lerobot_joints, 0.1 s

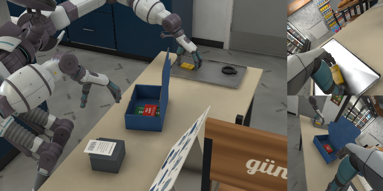R joints 150 87 -94 139 89 -69 28, 536 -290 183, 0 0 -100, 89 46 0, 119, tips 21 -14 152, 30 130 153, 6 130 155. L joints 142 56 -118 91 92 -38 13, 869 318 24, 0 -2 -100, -91 41 -1, 88, tips 21 -3 153, 29 -112 155, 6 -112 154. Torso joints 276. Base. Camera 961 -1507 1084, -16 81 -57, 99 16 -4
{"right_j1.pos": 149.8, "right_j2.pos": 86.6, "right_j3.pos": -94.0, "right_j4.pos": 138.6, "right_j5.pos": 89.0, "right_j6.pos": -68.6, "right_j7.pos": 28.0, "right_grip.pos": 100, "right_thumb_x.pos": 21.4, "right_thumb_y.pos": -14.2, "right_thumb_z.pos": 151.7, "right_index_x.pos": 30.1, "right_index_y.pos": 130.0, "right_index_z.pos": 153.3, "right_middle_x.pos": 5.5, "right_middle_y.pos": 129.8, "right_middle_z.pos": 154.8, "left_j1.pos": 142.5, "left_j2.pos": 55.6, "left_j3.pos": -118.1, "left_j4.pos": 91.2, "left_j5.pos": 92.2, "left_j6.pos": -38.0, "left_j7.pos": 12.6, "left_grip.pos": 74, "left_thumb_x.pos": 21.4, "left_thumb_y.pos": -3.3, "left_thumb_z.pos": 153.0, "left_index_x.pos": 29.5, "left_index_y.pos": -112.3, "left_index_z.pos": 154.8, "left_middle_x.pos": 5.9, "left_middle_y.pos": -111.9, "left_middle_z.pos": 154.2, "t1.pos": 276.3, "forward.pos": 0.0, "left.pos": 0.0, "turn_left.pos": 0.0}

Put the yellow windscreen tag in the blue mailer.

{"right_j1.pos": 149.8, "right_j2.pos": 86.5, "right_j3.pos": -94.1, "right_j4.pos": 138.6, "right_j5.pos": 89.0, "right_j6.pos": -68.6, "right_j7.pos": 28.0, "right_grip.pos": 100, "right_thumb_x.pos": 21.2, "right_thumb_y.pos": -14.1, "right_thumb_z.pos": 152.2, "right_index_x.pos": 30.2, "right_index_y.pos": 130.1, "right_index_z.pos": 153.9, "right_middle_x.pos": 5.5, "right_middle_y.pos": 130.0, "right_middle_z.pos": 154.8, "left_j1.pos": 142.4, "left_j2.pos": 55.5, "left_j3.pos": -118.1, "left_j4.pos": 91.1, "left_j5.pos": 92.4, "left_j6.pos": -38.0, "left_j7.pos": 12.5, "left_grip.pos": 58, "left_thumb_x.pos": 21.4, "left_thumb_y.pos": -15.4, "left_thumb_z.pos": 153.0, "left_index_x.pos": 29.5, "left_index_y.pos": -102.0, "left_index_z.pos": 154.8, "left_middle_x.pos": 5.8, "left_middle_y.pos": -100.7, "left_middle_z.pos": 154.2, "t1.pos": 276.4, "forward.pos": 0.1, "left.pos": 0.1, "turn_left.pos": 0.0}
